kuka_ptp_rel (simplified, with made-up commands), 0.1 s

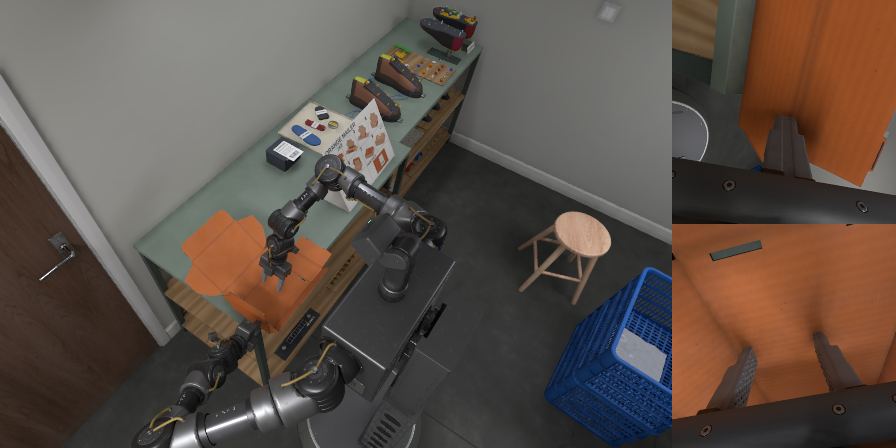R joints 88 13 -119 95 -44 -1 79, 489 -29 17, -1 31 -95, -100 -4 0, 58. L joints 73 58 -114 123 -9 -2 -39, 403 142 79, 16 -82 -55, 1 -56 83, 0. Torso joints 743. Base. Camera -88 520 1443, 31 -52 -80, -81 -58 6

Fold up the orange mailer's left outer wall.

R: PTP_REL {A1 -0.03, A2 -0.01, A3 -0.01, A4 -0.13, A5 0.02, A6 0.10, A7 -0.08}
R: GRIP(57.9)
L: PTP_REL {A1 -0.83, A2 -2.57, A3 0.55, A4 -1.70, A5 0.28, A6 -0.79, A7 0.55}
L: GRIP(0.5)
